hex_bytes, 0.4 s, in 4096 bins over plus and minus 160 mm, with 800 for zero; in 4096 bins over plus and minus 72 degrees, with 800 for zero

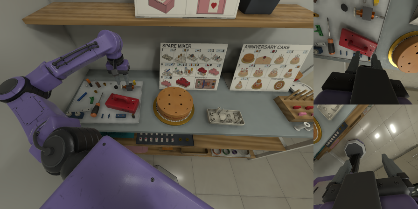R 424 249 13, 0 100 0, 86 0 -52, 94. L -183 433 452, 0 100 0, 100 0 -3, 36. Base. Head 31 55. Camera 624, 0 82 57, 100 0 0

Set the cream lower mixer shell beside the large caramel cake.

8008008008008008000009009EBB3A7F88087E1C40800800800800800
